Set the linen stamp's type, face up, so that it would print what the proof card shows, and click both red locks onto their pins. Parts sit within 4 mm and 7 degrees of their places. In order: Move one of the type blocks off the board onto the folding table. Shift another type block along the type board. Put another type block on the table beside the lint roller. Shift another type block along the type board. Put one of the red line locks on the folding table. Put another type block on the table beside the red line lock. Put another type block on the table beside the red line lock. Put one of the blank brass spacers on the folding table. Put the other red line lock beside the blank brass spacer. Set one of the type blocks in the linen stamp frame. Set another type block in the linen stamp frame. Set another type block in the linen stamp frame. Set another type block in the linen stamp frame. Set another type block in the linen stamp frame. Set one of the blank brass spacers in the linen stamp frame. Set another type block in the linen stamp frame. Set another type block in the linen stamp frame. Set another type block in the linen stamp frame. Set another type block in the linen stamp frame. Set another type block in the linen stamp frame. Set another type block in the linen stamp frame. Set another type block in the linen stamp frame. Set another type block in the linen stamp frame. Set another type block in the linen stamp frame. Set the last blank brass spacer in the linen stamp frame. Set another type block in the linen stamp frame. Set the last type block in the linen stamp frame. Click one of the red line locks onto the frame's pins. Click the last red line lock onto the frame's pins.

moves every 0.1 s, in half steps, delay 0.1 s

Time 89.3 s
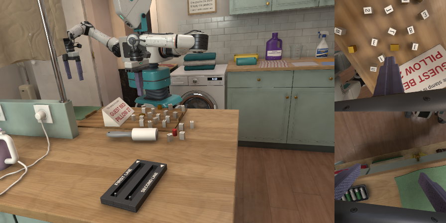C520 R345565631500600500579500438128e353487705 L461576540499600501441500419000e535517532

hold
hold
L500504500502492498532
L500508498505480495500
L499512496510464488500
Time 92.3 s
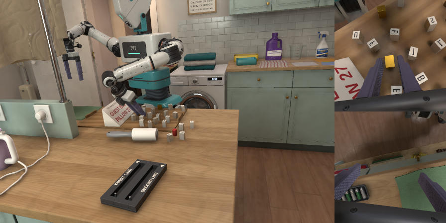C520 R345566631500600500579500438128e354487705 L460602536541582541571500429032e502527527

L500500500500500500468
hold
hold
hold
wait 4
Re500500502 L500478500e502482500
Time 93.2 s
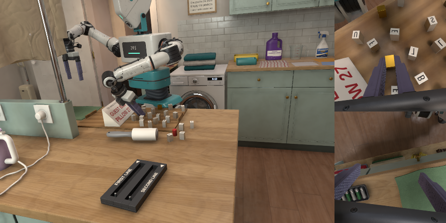C520 R345566631500600500579500438128e353487705 L460602536541582541571500429019e502527527

L502454500500500502500
L509436496497502507500
L521432492497504515500
L537454484496508528500
L554484476494510538500
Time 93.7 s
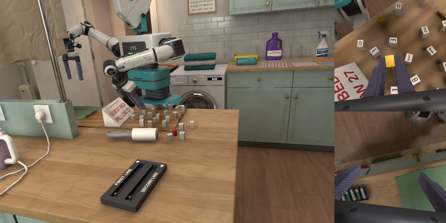C520 R345566631500600500579500438128e354487705 L463588534534586538569505428019e515520527

L566500472491512545500
L569500469490514547500
L571500469486516548500
L571500469484516548500
L571500469483514546500
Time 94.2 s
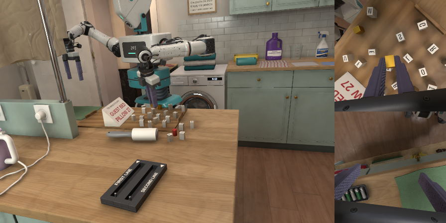C520 R345566631500600500579500438128e354487705 L479587527501596527554522419019e548523537

L573500468481514545500
L571500469479516545500
L571500469477516546500e577528611
L573500466475514546500e559534606
L571500467475512546500e542534593
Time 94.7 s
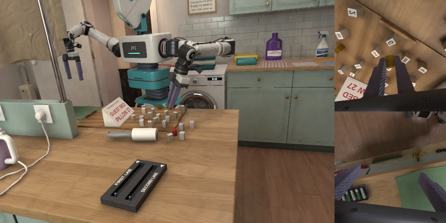C520 R345566631500600500578500438128e354487705 L498587518461591512531525408019e576529565

L569500469473512545500e530532582
L571502469470512541500e518538566
L565500470469510539500e508540545
L558506475473510534500e500540527
L543536481481506525500
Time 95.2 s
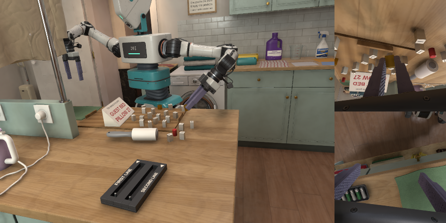C520 R345565631500600500579500438128e354487705 L517587509427568497513509401019e584540585

L526564488489504515500
L511568494493502506500
L503554497
L500532500
L500514502500500500512
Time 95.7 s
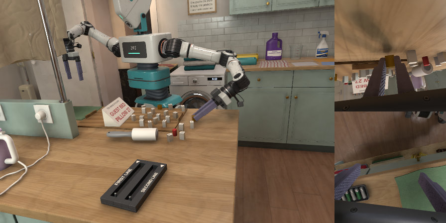C520 R345566631500600500579500438128e354487705 L524602506418557493509500400019e582547585

L500506502
hold
hold
hold
hold
L500480500
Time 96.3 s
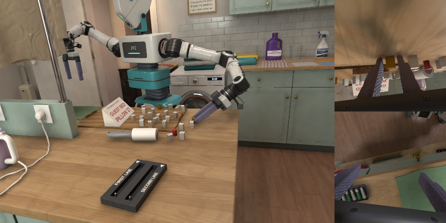C520 R345566631500600500579500438128e354487705 L524603507418557493509500400031e582547585

L500458500
L497442503
L489438506500502498500
L469458519498504492500
L448486534495504487500
